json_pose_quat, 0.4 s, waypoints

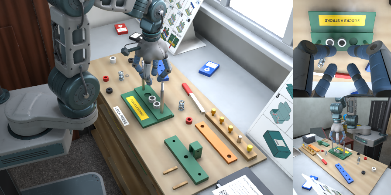R 484 58 149, 0 0 -100, 57 82 0, 37, tips 0 -28 157, 28 0 157, 0 28 158, -28 0 157. Base. Camera 217 -793 826, 21 72 -66, 96 -29 -2
{"arm": {"position": [0.484, 0.058, 0.149], "rotation": [0.001, 0.296, 0.955, 0.000], "gripper": 0.037, "thumb": [0.000, -0.028, 0.157], "index": [0.028, 0.000, 0.157], "middle": [0.000, 0.028, 0.158], "ring": [-0.028, 0.000, 0.157]}, "base": [0.000, 0.000, 0.000]}

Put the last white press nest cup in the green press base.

{"arm": {"position": [0.463, 0.127, 0.209], "rotation": [-0.001, 0.300, 0.954, -0.002], "ring": [-0.027, 0.000, 0.157]}, "base": [0.000, 0.000, -0.001]}
